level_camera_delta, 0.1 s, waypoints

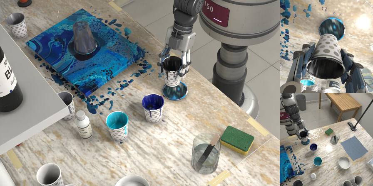R 49 1011 923, -22 94 -27, 81 2 -59, 63. Camera 1133, -5 77 63, 100 6 0

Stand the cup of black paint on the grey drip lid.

R505509504501498500495
